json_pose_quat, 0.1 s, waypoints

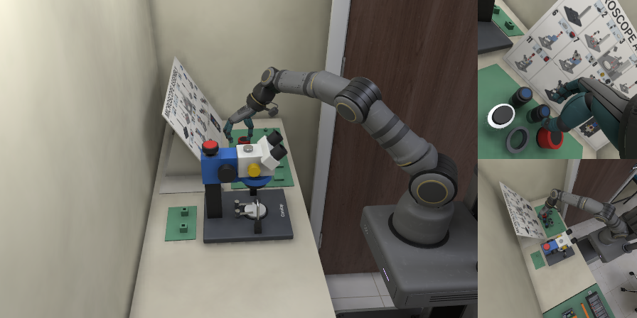R 503 -359 904, 0 -1 -100, 100 0 0, 41, tips 13 12 104, 20 66 105, 5 66 105. Base. Camera 559 764 1597, -4 -82 -57, -100 6 -2
{"arm": {"position": [0.503, -0.359, 0.904], "rotation": [0.002, 0.708, 0.706, -0.002], "gripper": 0.041, "thumb": [0.013, 0.012, 0.104], "index": [0.020, 0.066, 0.105], "middle": [0.005, 0.066, 0.105]}, "base": [0.000, 0.000, 0.000]}

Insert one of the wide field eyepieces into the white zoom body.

{"arm": {"position": [0.503, -0.359, 0.897], "rotation": [0.001, 0.708, 0.706, -0.001], "gripper": 0.042}, "base": [-0.001, 0.000, 0.000]}
